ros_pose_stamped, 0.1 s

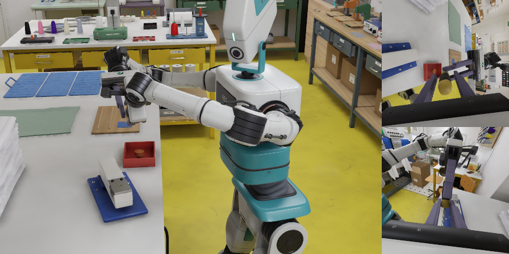R 468 9 229, -3 88 -47, 100 3 0, 26. L 468 34 238, 2 -81 -58, 1 -58 81, 54. Base. Camera 646 1449 791, -23 -89 -39, -97 26 -1
right_pose: {position: {x: 0.4677, y: 0.0090, z: 0.2292}, orientation: {x: -0.597, y: -0.615, z: -0.359, w: 0.370}}
right_gripper: {position: 0.0264}
left_pose: {position: {x: 0.4681, y: 0.0341, z: 0.2380}, orientation: {x: 0.889, y: 0.009, z: 0.007, w: 0.457}}
left_gripper: {position: 0.0545}
base: {forward: 0.0000, left: 0.0000, turn_left: 0.000}

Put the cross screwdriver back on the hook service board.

right_pose: {position: {x: 0.4677, y: 0.0090, z: 0.2297}, orientation: {x: -0.597, y: -0.615, z: -0.359, w: 0.370}}
right_gripper: {position: 0.0097}
left_pose: {position: {x: 0.4681, y: 0.0342, z: 0.2382}, orientation: {x: 0.889, y: 0.009, z: 0.007, w: 0.457}}
left_gripper: {position: 0.0548}
